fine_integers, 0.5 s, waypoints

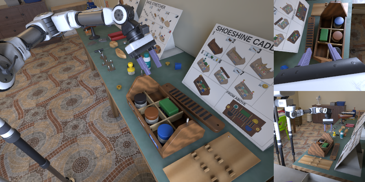R 711 -154 178, 9 -59 -80, -99 -14 -1, 56. Base. Camera 369 -539 514, 41 63 -66, 79 -61 -9
71099,-15367,17828,19916,-17428,6724,5580,0,0,0

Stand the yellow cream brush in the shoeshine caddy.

72471,-4934,20396,23168,-13880,8003,5580,-20,31,0
